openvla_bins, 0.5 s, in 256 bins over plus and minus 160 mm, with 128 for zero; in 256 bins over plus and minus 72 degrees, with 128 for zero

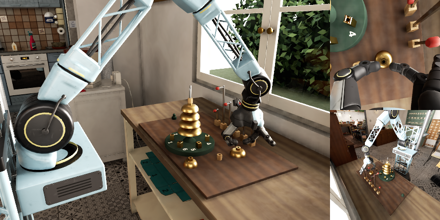R 297 133 1006, -3 83 56, 98 -9 17, 21, tips 0 -24 158, 30 125 157, 0 21 160, -30 123 159. Base. Camera 529, -2 -94 -33

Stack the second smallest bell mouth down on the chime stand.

127 137 135 128 128 128 36 128 128 128 128 128 128 128 128 128 128 128 128 128 128 128
